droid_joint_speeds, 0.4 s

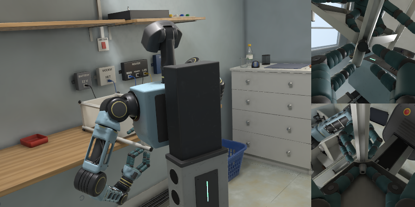R joints 110 23 -128 111 -22 44 -75, 282 35 836, -52 51 -68, 18 -71 -68, 112, tips 19 -92 115, 19 92 115, -19 11 132, -19 -13 132. L joints -12 34 -46 87 -9 88 -139, 234 64 803, 10 -69 72, 9 73 68, 26, tips 18 21 131, 19 -21 131, -19 -20 131, -19 20 131. Torso joints 593. Base. Camera -944 601 1346, 86 -46 -23, -48 -87 -8

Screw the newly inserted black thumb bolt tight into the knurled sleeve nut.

[0.00, 0.00, 0.00, 0.00, 0.00, 0.00, 0.00, 0.00, 0.000, 0.000, 0.000, 0.000, 0.000, 0.000, 0.000, 0.000, 0.000, 0.000, 0.000, 0.000, 0.32, 0.17, -0.49, 0.00, 0.49, 0.05, 1.81, 0.77, 0.000, 0.000, 0.000, 0.000, 0.000, 0.000, 0.000, 0.000, 0.000, 0.000, 0.003, 0.001, 0.000, 0.000, 0.000, 0.000]
